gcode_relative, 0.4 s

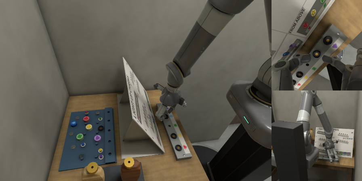R 404 -74 861, 0 1 -100, -69 -72 0, 32, tips 0 -29 158, 30 124 157, 0 26 161, -30 125 157. Base. Camera 561 451 1451, 2 -77 -64, -100 -5 4

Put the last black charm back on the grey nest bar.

G91 G1 X31.0 Y5.4 Z58.8 A0.1 B-0.2 C8.8 S32.4
